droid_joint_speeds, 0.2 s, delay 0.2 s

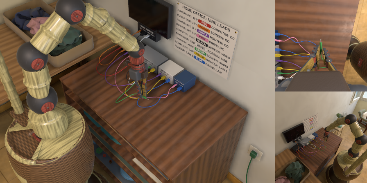R joints 9 4 39 101 -11 36 82, 505 -107 835, 0 -11 -99, -99 -14 1, 9. Torso joints 131. Base. Camera -301 -990 2063, 46 53 -71, 73 -68 -2

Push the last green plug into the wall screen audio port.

[-0.36, 0.25, -0.13, -0.30, 0.03, 0.14, -0.56, 0.97, 0.000, 0.000, 0.000, 0.00]
